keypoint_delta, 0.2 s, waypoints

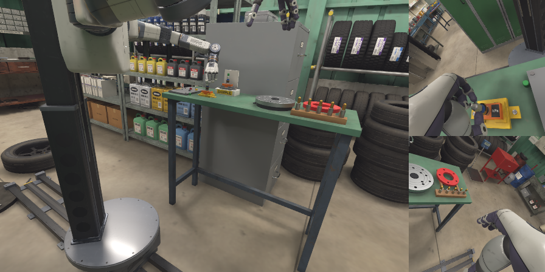R 181 -85 675, 0 100 0, 98 0 22, 96, tips 15 -12 123, 21 106 124, 4 106 125, -13 107 122, -28 104 102. L 30 186 1265, 0 100 1, 13 -1 99, 11, tips 17 -29 106, 17 -65 108, 7 -45 70, -10 -41 61, -22 -40 56. Base. Camera 1129, 2 38 93, 100 -5 0

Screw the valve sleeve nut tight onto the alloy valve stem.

R500500499 L500500502486500491515500504t500500500i500500500m500500503r500500502l500500501 B500500500
